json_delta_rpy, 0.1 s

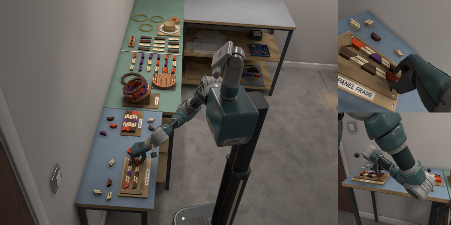R 431 -111 46, 3 -2 -100, 97 -26 3, 7, tips 16 31 124, 16 60 125, 7 45 63, -10 43 56, -22 42 51. Base. Camera 570 1023 1433, -18 -72 -67, -98 20 5

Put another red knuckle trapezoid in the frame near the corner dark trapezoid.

{"arm": {"position": {"x": 0.0, "y": -0.1, "z": -2.8}, "grip": 0.00}}
